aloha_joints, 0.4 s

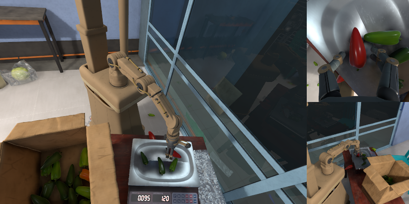R joints 5 83 35 -15 56 54, 549 -37 117, 26 -2 -97, 27 -96 9, 56, tips 0 -36 122, 10 34 123, -10 34 123. Torso joints 316. Camera 606 -394 825, -38 56 -73, 73 67 14
[0.080, 1.441, 0.604, -0.253, 0.977, 0.942, 0.52, 0.000, -0.036, 0.122, 0.010, 0.034, 0.123, -0.010, 0.034, 0.123, 0.316]

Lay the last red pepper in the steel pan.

[0.075, 1.200, 0.952, -0.221, 0.853, 0.872, 0.54, 0.000, -0.037, 0.122, 0.010, 0.036, 0.123, -0.010, 0.036, 0.123, 0.316]
